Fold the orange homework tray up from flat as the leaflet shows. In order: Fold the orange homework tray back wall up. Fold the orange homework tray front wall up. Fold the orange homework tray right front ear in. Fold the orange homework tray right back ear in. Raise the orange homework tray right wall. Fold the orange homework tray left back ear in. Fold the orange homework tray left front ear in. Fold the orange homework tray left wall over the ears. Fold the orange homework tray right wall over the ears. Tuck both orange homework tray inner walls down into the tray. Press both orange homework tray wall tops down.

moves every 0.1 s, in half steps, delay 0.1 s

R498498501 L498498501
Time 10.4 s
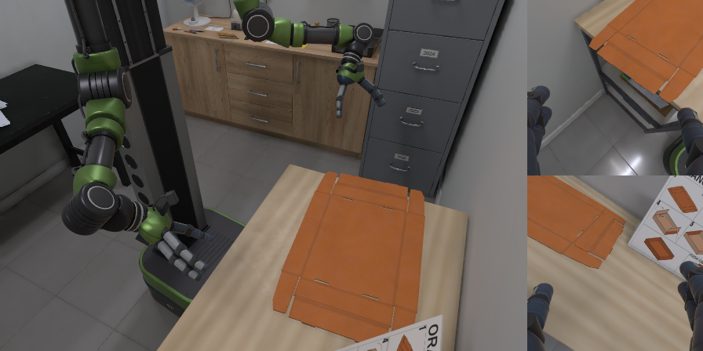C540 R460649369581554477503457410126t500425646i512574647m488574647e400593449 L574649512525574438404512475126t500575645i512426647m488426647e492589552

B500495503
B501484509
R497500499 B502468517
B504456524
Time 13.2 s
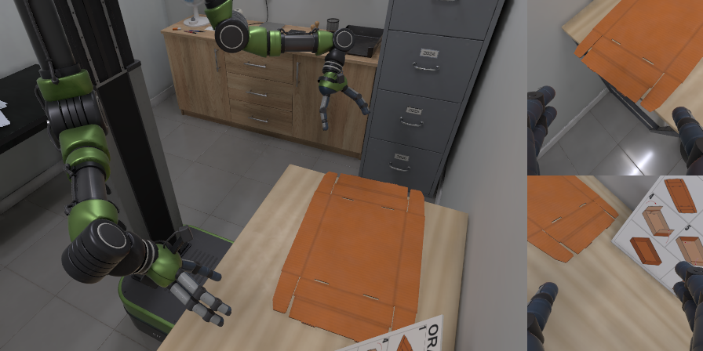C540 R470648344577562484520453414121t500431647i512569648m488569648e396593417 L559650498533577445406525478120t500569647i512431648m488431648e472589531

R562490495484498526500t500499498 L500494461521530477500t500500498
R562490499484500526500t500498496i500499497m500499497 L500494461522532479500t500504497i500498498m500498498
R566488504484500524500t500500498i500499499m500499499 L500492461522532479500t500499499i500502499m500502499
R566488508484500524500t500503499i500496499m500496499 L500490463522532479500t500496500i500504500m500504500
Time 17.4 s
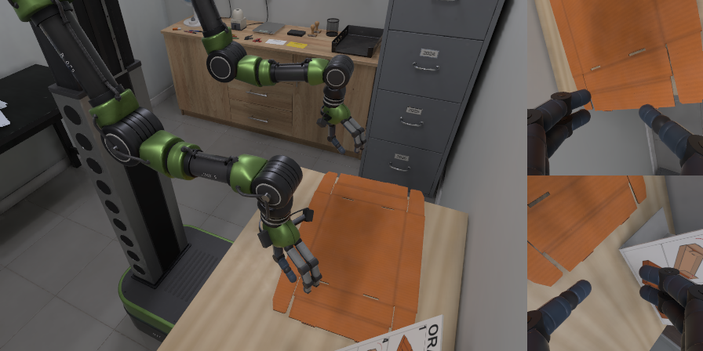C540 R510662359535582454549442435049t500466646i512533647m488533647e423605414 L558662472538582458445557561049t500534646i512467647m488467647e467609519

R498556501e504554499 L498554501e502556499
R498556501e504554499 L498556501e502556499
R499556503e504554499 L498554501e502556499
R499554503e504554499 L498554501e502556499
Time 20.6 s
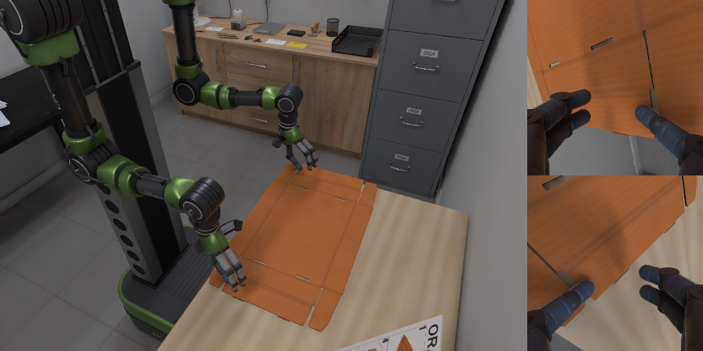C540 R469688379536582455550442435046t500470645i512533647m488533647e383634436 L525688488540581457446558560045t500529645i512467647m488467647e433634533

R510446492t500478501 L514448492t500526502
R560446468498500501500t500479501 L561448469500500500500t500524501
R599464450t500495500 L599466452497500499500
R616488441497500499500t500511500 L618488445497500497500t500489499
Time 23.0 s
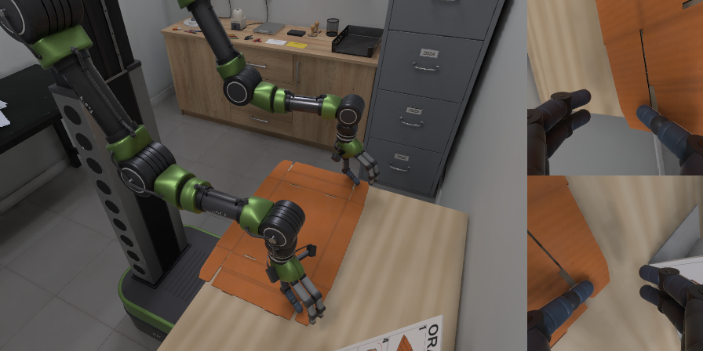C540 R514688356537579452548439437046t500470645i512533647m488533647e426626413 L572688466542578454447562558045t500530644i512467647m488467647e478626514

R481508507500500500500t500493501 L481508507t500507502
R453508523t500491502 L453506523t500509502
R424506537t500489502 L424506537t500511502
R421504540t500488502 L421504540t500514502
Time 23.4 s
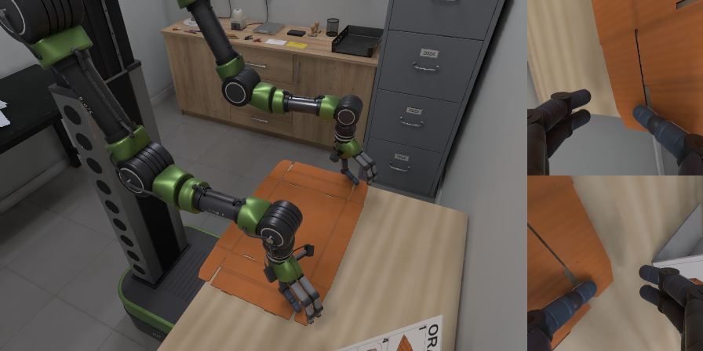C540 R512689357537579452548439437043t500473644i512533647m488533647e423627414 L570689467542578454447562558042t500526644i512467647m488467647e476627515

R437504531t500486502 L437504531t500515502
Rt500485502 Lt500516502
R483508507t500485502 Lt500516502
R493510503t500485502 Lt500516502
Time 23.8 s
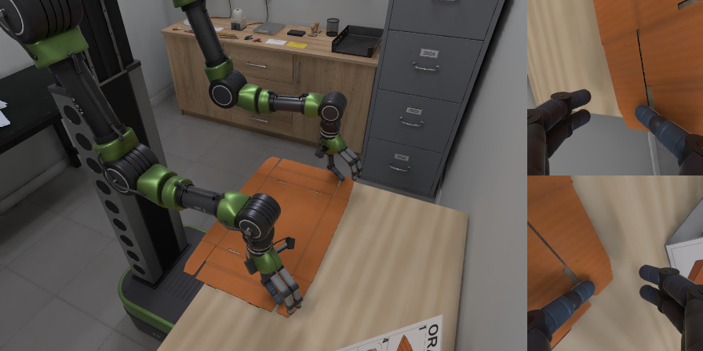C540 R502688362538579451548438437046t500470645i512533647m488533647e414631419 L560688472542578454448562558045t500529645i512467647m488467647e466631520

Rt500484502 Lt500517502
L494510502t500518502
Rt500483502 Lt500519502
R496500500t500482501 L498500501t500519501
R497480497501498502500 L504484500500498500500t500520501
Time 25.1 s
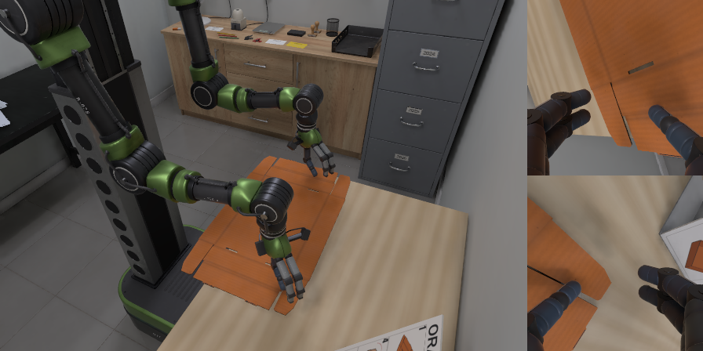C540 R505683368522580444527440425053t500459645i512529646m488529646e419630420 L536681471532580449459560569057t500541646i512467647m488467647e448635526

R524492529502548499500t500494501i500514502m500514502 L362494494503534503500
R523492530504548499500 L360500493503534503500
R523492530504548499500t500496501 L361508493503536503500
R523492530504550499500i500503500m500503500 L361516493503536501500
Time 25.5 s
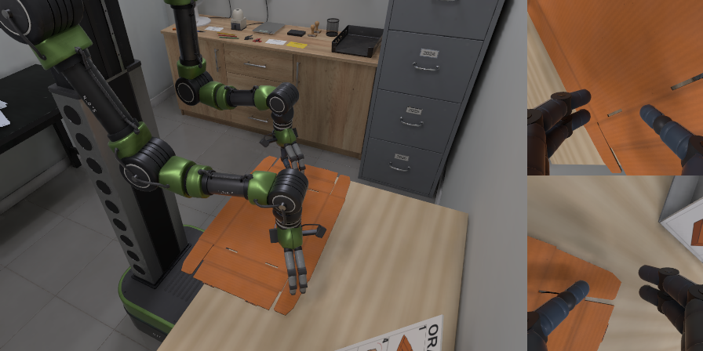C540 R509683372506581441506441419053t500464645i512534646m488534646e425627419 L514680470522581446472558576050t500535645i512467647m488467647e435635534

R523494530504550500500t500498500i500502500m500502500 L361522493503536501500
R523496530504550499500t500499500i500502500m500502500 L358526494503538503500
R523496530504548499500t500498500i500502500m500502500 L382522495503532503500
R523498530504548499500t500499500 L426512497501520502500
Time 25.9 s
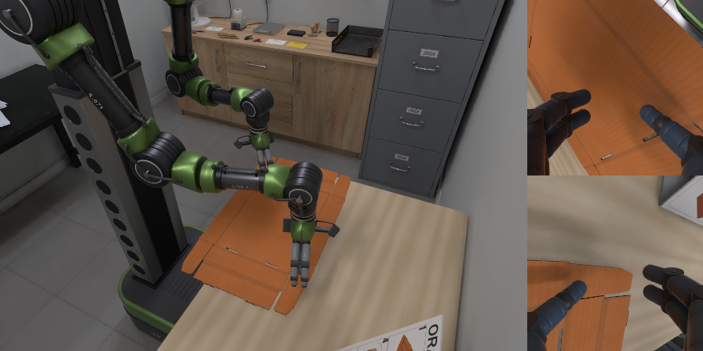C540 R513682376490582443483443420058t500461645i512537646m488537646e432624419 L491683469510583445487556582050t500534645i512467647m488467647e425632545

R522498528504548499500t500498500i500502500m500502500 L470504499
R522500528504550499500t500499500
R522502528504550499500t500499500i500502500m500502500
R523500525504550499500t500499500
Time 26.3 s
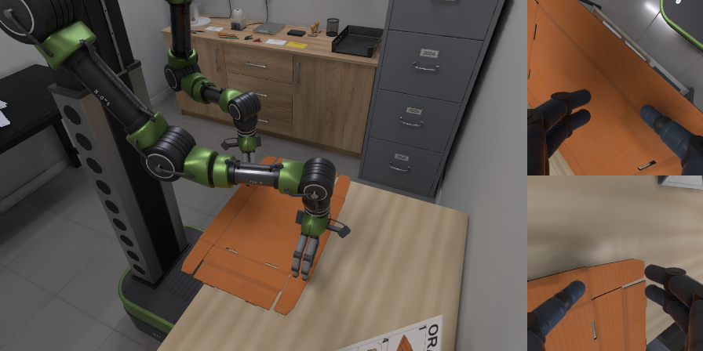C540 R516682381476583449462444427061t500460645i512539646m488539646e439620419 L482685468505583444494556583050t500534645i512467647m488467647e424631550

R521500526504548499500t500498500i500502500m500502500
R521500526504548499500
R520502529502548499500
R522502528502550499500t500499500
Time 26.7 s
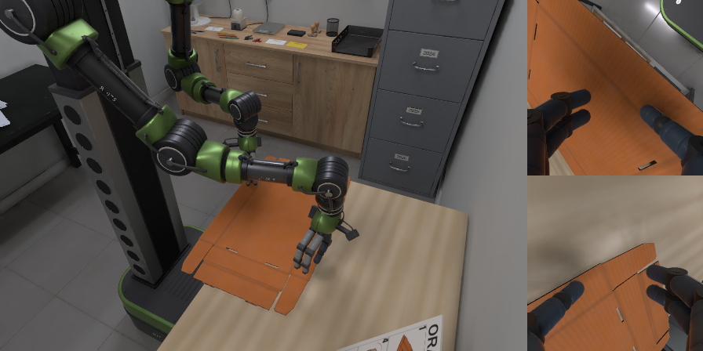C540 R520682385464584459443445439064t500459645i512540646m488540646e446615418 L482685468505583444494556583050t500534645i512467647m488467647e424631550

R522502528504550499500t500499500i500502500m500502500
R521502526504548499500
R517502521504540499500t500499500
R510500513502526499500
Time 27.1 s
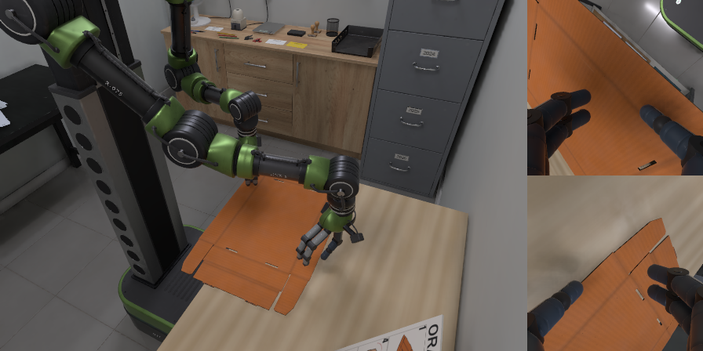C540 R523683390454584472428446456067t500458645i512541646m488541646e453609417 L482685468505583444494556583050t500534645i512467647m488467647e424631550

hold
hold
hold
hold
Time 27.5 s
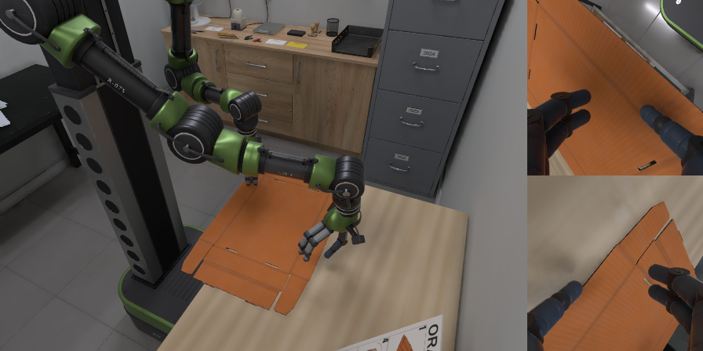C540 R525683392451585478423447464068t500457645i512542646m488542646e456606417 L482685468505583444494556583050t500534645i512467647m488467647e424631550

R494504502 L491514504500502500500
R493510505500502500500 L483528507500504500500
R491514506 L483538507
R492514507500504500500 L489534504
R492516507 L496522501500502500500
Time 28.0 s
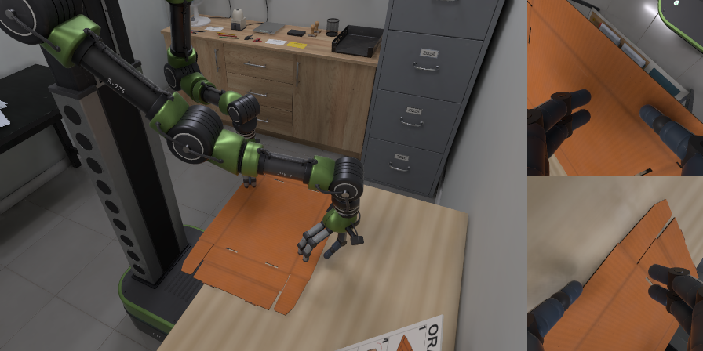C540 R524684392451585479423447465068t500457645i512542646m488542646e456606417 L481688469504583444495556583050t500534645i512467647m488467647e423630551

R492516507
R482510509500502500500
R473504513
R465500516 L498502501
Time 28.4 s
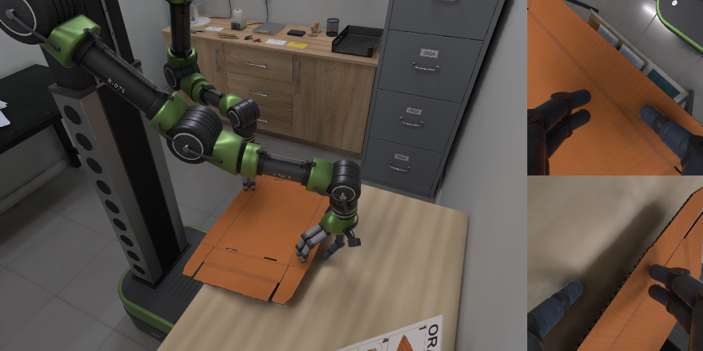C540 R523687394451585479423447466068t500457645i512542646m488542646e455607417 L480691469503583444496556583049t500534645i512467647m488467647e423630552

R464498517 L498500501
L501480491
L508458476500504500500t500501501
R494498502500500500500 L525442445500512500500
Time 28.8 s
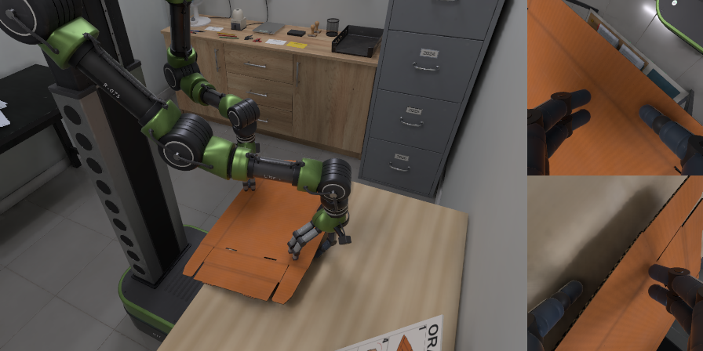C540 R518687396451585480422447466068t500457645i512542646m488542646e449613419 L480691469503583444496556583049t500534645i512467647m488467647e423630551

L546442420500520500500
L566456401500526500500
L576474394498530501500
L584484391498532501500t500499499
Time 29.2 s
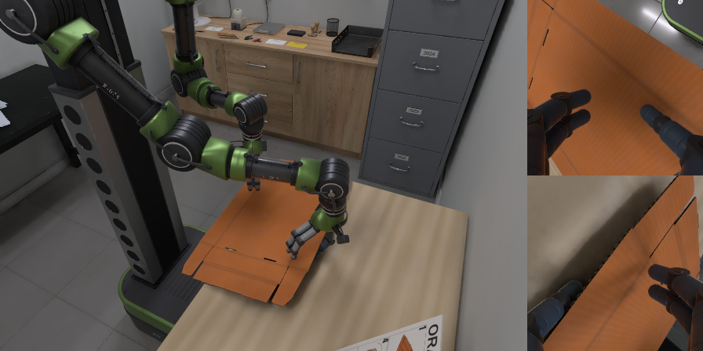C540 R518687396451585480422447466068t500457645i512542646m488542646e448614420 L486682458498583444503556583051t500535646i512467647m488467647e432634542

L584488391497532499500
R498498501 L583494394497530499500
L575506401497528499500
L551530428
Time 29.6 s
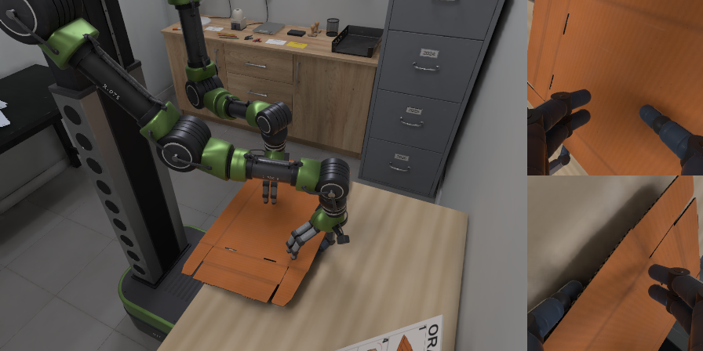C540 R518687396451585480422447466068t500457645i512542646m488542646e448614420 L499681441488582444517557580049t500534645i512467647m488467647e447635523

L523550461
L503560486
L497556499
R499500503 L496544501t500505502
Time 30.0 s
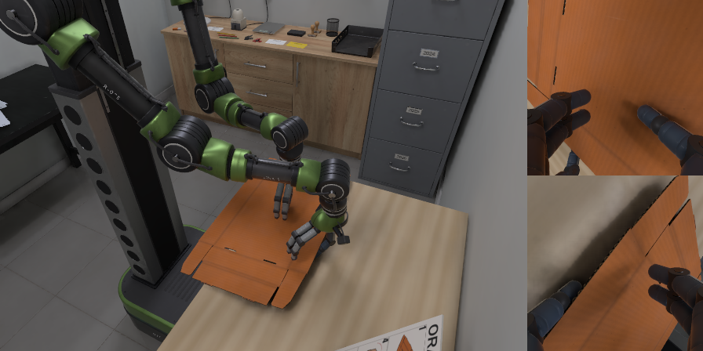C540 R518687396451585480422447466069t500456645i512542646m488542646e448614420 L506686432483582445524557578046t500530644i512467647m488467647e454633515

R499498503 L498528501500500500500t500509503
R493482505500496500500t500502500 Lt500514504
R484460508501494502500t500502500 Lt500517504
R471448514501484502500 Lt500520504
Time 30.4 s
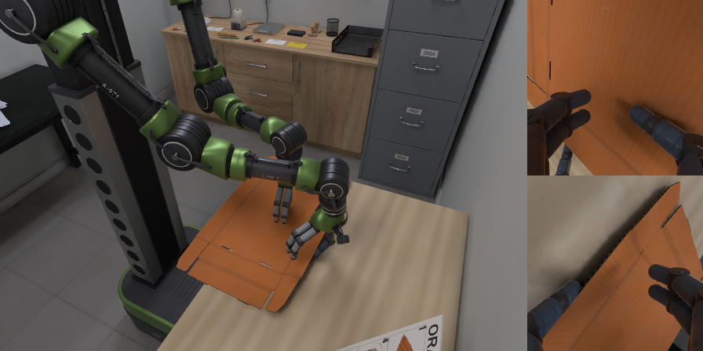C540 R517687396451584479422446467070t500454646i512542646m488542646e448614420 L506690432484582446524557579039t500523643i512467647m488467647e454633514

R459446521500476504500t500506500 Lt500522505
R448460527498470505500t500507499 L497514497t500524505
R441476530498468507500t500508499 Lt500526504
R437500531497468508500t500509499 Lt500527503
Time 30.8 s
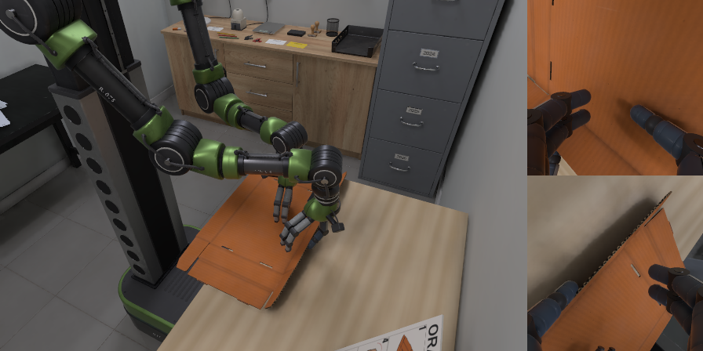C540 R513679398452584473427445460072t500453646i512542646m488542646e442619422 L506689432484582446524557579040t500525644i512467647m488467647e455633514

R438516529497470510500 Lt500528503
R452520521499478509500t500508500 Lt500530503
Rt500507501 Lt500532502
Lt500533502
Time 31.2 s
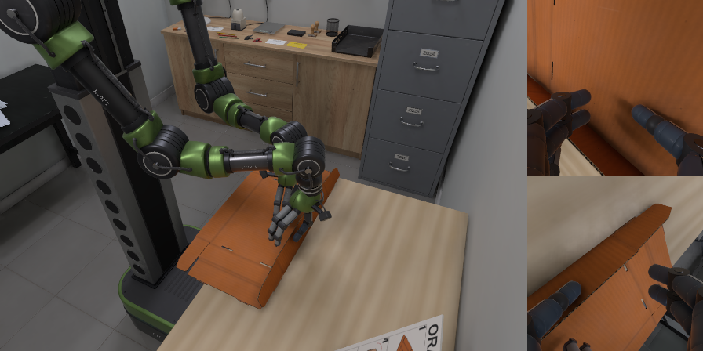C540 R505679402455582464434443451069t500456645i512542646m488542646e433624426 L506689432484582446524557579042t500526644i512467647m488467647e455633514

Rt500506501 Lt500534501
Lt500534501
R491506499500498504500 Lt500535501
Rt500502500 Lt500535500
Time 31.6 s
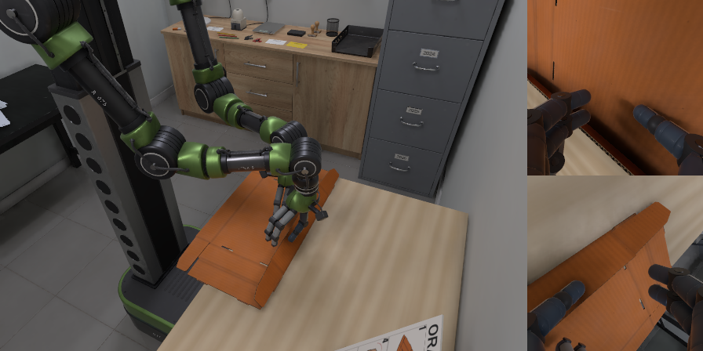C540 R504680403455582464436443449065t500460646i512542646m488542646e432625426 L505689431484582446524557579043t500528644i512467647m488467647e455633514

R496502495500494504500i500498500m500498500 Lt500536500
R505486479498480505500 Lt500536500
R515472462497466508500i500499500m500499500 Lt500537500
R526464451494454507500t500508499i500495500m500495500 Lt500537499
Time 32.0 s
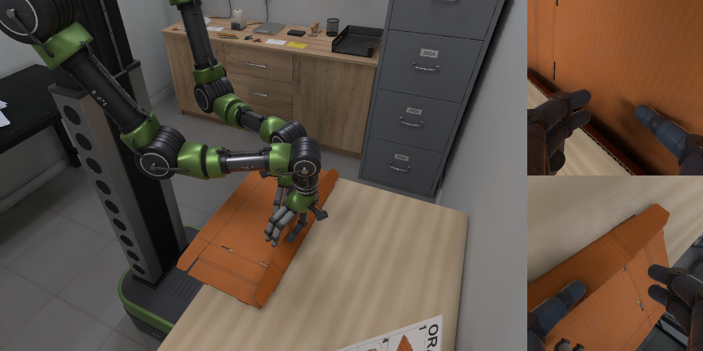C540 R504679402456581462438442447064t500460645i512541646m488541646e432625426 L505688431484582446524557579045t500529644i512467647m488467647e455633514

R524466447494450507500t500515497i500490499m500490499 Lt500537499
R502470452494448507500t500523495i500482498m500482498 Lt500537499
R475476458495448504500t500497501i500499501m500499501 Lt500537499
R454480471495448504500i500504501m500504501
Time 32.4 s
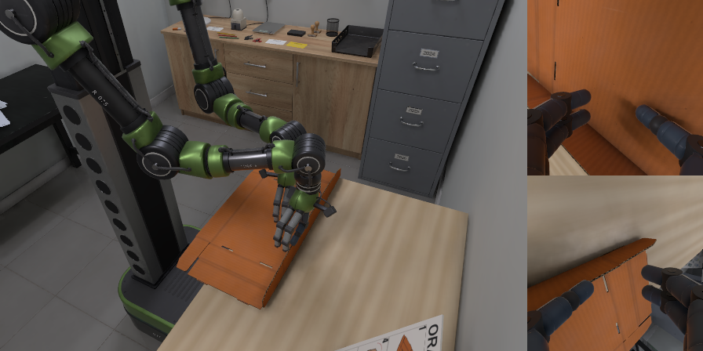C540 R507674394465579450455439435042t500473643i512532645m488532645e434624425 L505688431484582446524557579046t500530644i512467647m488467647e455633513

R442486484497448503500t500487503i500507501m500507501
R436492502497450503500
R430498519499450503500t500499500
R425506538498450501500
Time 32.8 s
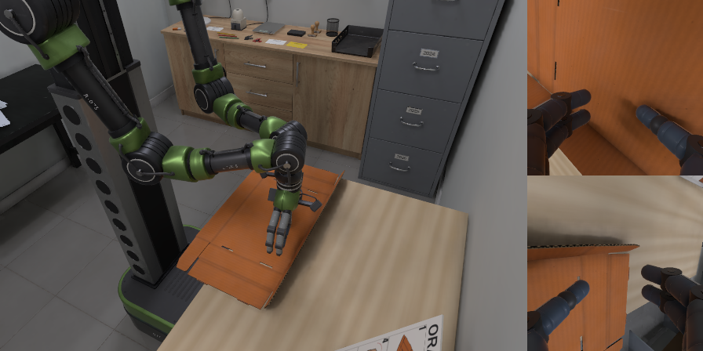C540 R499671390480578440476437426054t500464646i512535646m488535646e422629426 L505688431484582446524557579046t500530644i512467647m488467647e455633513

R419510551501448502500i500499500m500499500
R418514558501448502500
R417514561501450502500t500501500
R417514561503450501500t500505499i500497500m500497500
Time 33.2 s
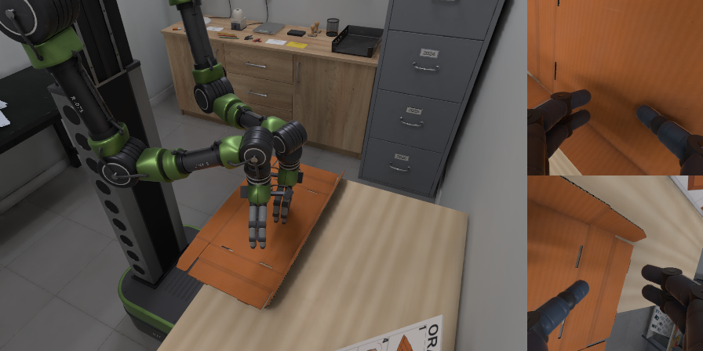C540 R487672397498578437498437422054t500464646i512535646m488535646e404634430 L505688431484582445524557579046t500530644i512467647m488467647e455633513

R417514561503450501500t500501500i500499500m500499500
R418514560503450501500
R418514560503450501500
R418514560503450501500
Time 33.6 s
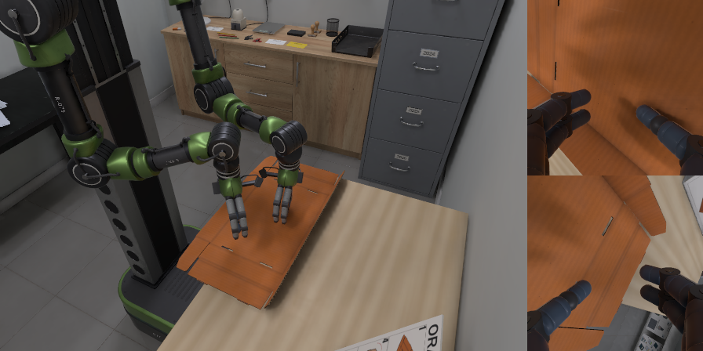C540 R473674407516578440520438424050t500466645i512534647m488534647e384635432 L505688431484582445524557579046t500531644i512467647m488467647e455633513

R421516561503448501500
R427520566503448501500
R434526571503448501500
R443532579503450503500
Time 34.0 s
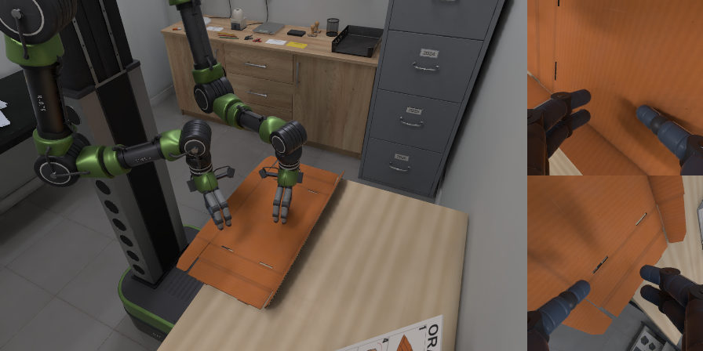C540 R461677417532579447541438432051t500465645i512534647m488534647e365632431 L505688431484582445524557579046t500531644i512467647m488467647e455633513

R454540585504450505500
R464552583504450505500
R477566573504452505500
R499578546503458503500
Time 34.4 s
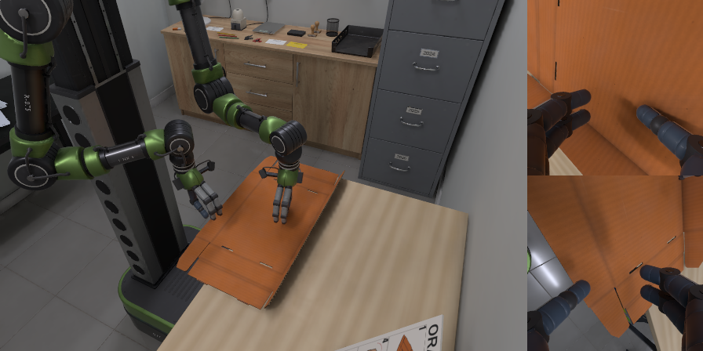C540 R452682431544580459559440446051t500465645i512534647m488534647e355628423 L505688431484582445524557579047t500531644i512467647m488467647e455632513

R522576517503466501500
R548550490503476501500
R556514478502484499500
R539472485500486500500
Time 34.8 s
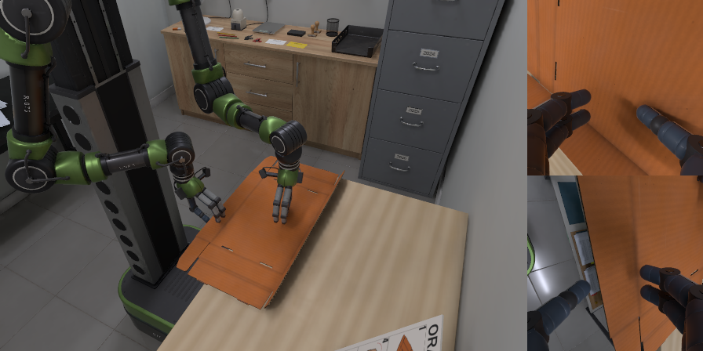C540 R454694436550581470569441458051t500465645i512534647m488534647e356628422 L505688431484582445524557579047t500531644i512467647m488467647e455633513

R517446493500486500500
R514430497500482500500t500501500
R525430492500478500500t500504500
R541436484500474500500t500507499
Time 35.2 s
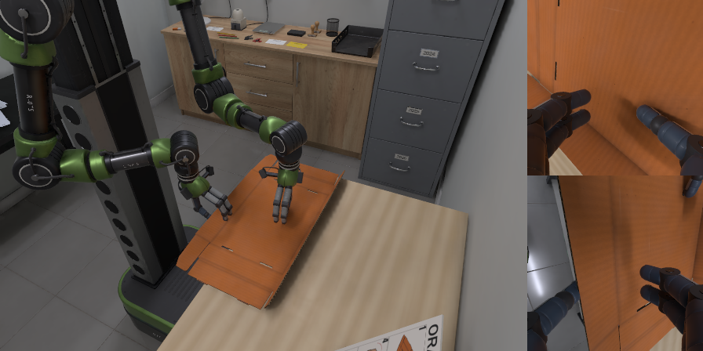C540 R458688434553581475572441464057t500460646i512534647m488534647e358629426 L505688431484582445524557579047t500531644i512467647m488467647e455633513

R554448479499474503500t500510499
R562464473499474503500t500512498
R568482471500474500500t500514498
R570504470500474500500t500516498
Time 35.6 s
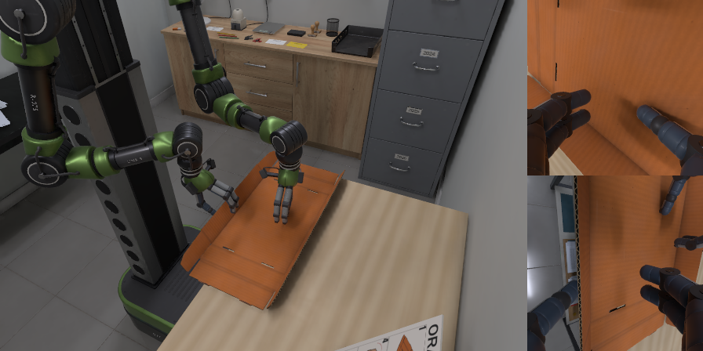C540 R465680431556581482577442475060t500457646i512534647m488534647e362631429 L506688430484582445525557578047t500531644i512467647m488467647e455632513

R564518472500476500500t500517498
R548520479t500516498
R532512487499492498500t500515498
Rt500515498
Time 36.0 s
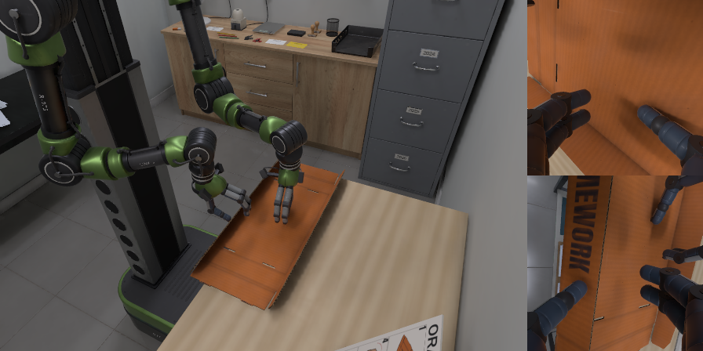C540 R473681427556582490581443485054t500463645i512534647m488534647e371633432 L506688430485582445525557578048t500532644i512467647m488467647e455632513

hold
Rt500507499
R508504499t500505500
R491494504499488496500t500503500
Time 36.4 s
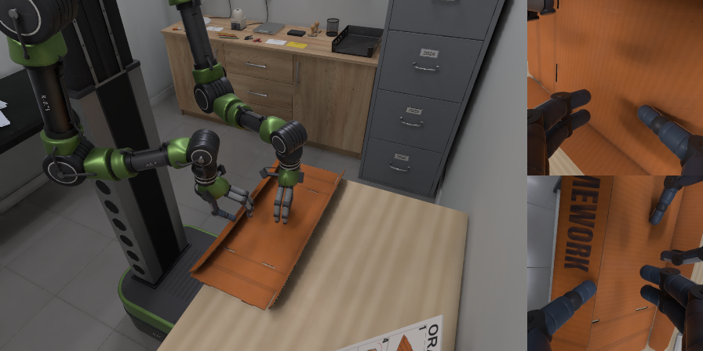C540 R474681427557582491581442486045t500472644i512534647m488534647e372633433 L506688430485582445525557578048t500532644i512467647m488467647e455632513

R463482510498472494500t500502501
R436480508500458494500t500500501
R416488501499450496500t500498501
R413500492499448498500t500496501
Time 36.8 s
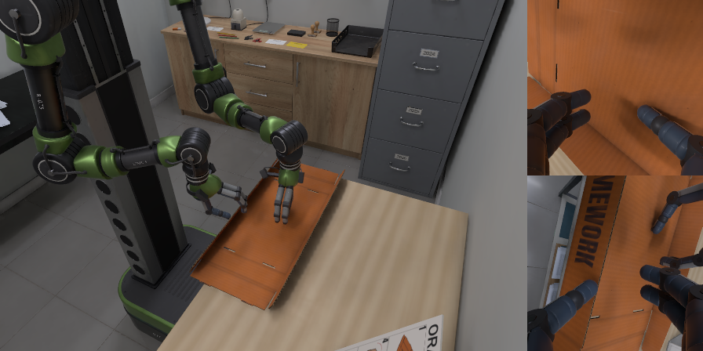C540 R468678428560580499580440498044t500473645i512534647m488534647e366632433 L506688430484582445525557578047t500532644i512467647m488467647e455632513

R417506486500448500500t500496500
R426508482499448503500t500496500
R434508479499448503500t500496500
R443510471497448503500
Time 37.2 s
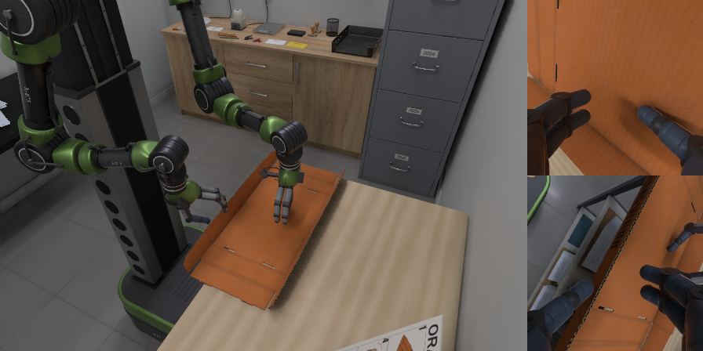C540 R455679426557580516577440521048t500468645i512534647m488534647e354627440 L506688430485582445525557578048t500532644i512467647m488467647e455632513

R453510463499448503500t500498500
R461510455499448503500
R467512449499448503500
R469512448497446503500
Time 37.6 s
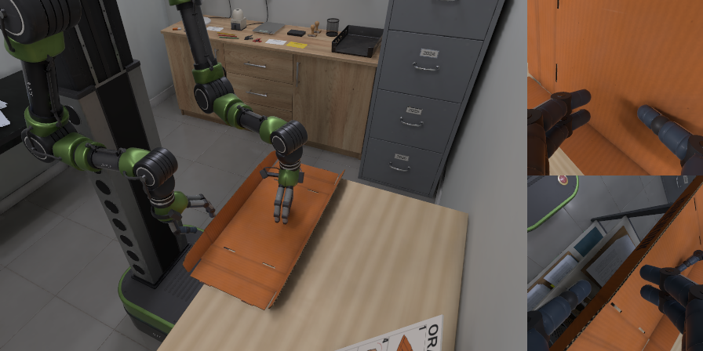C540 R447680420550581532569441542051t500466645i512534647m488534647e355626449 L506688430485582445525557578048t500532644i512467647m488467647e455632513

R470512447497448503500
R477508458496458501500
hold
hold
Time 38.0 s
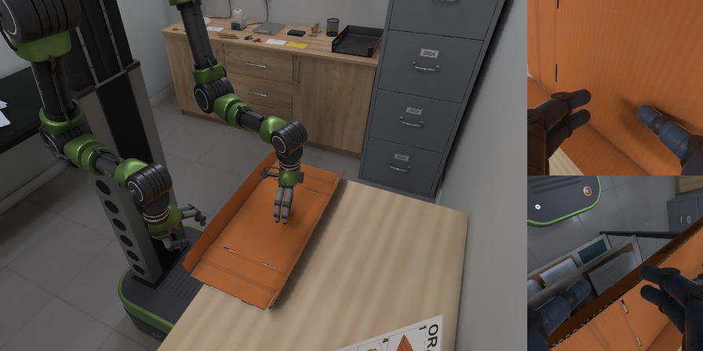C540 R442682413539581543555442560051t500466645i512534647m488534647e363628453 L506688430485582445525557578047t500532644i512467647m488467647e455632513

hold
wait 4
R504500500
R507502502
hold
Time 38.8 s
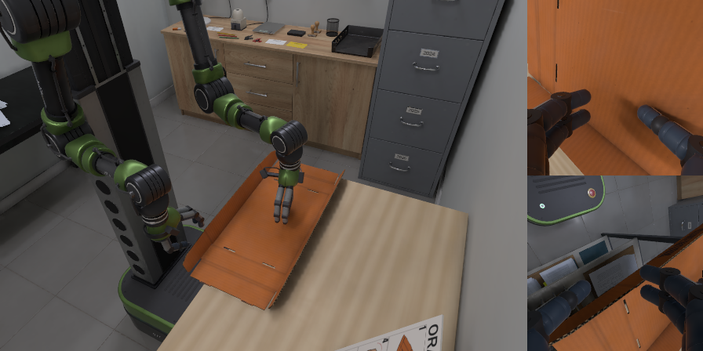C540 R441682412538582543554443562051t500466645i512534647m488534647e364629454 L506688430485582445525557578048t500532644i512467647m488467647e455632513

hold
R503500501
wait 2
R530498473501498502500
R559496449501496502500
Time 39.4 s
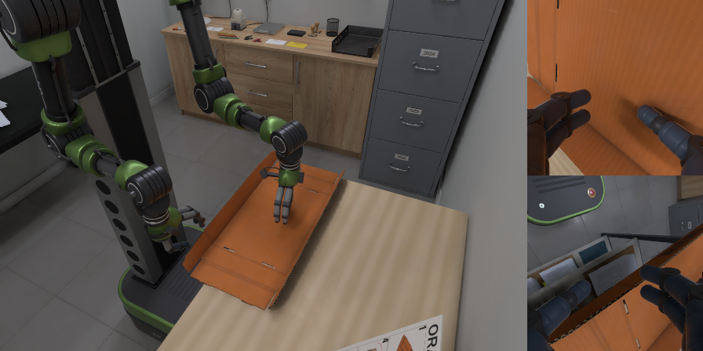C540 R442682412538582543554443562051t500466645i512534647m488534647e364629453 L506688430485582445525557578048t500532644i512467647m488467647e455632513

R590482445502494499500
R606470462504494499500
R611464499503494497500
R609466532503494497500
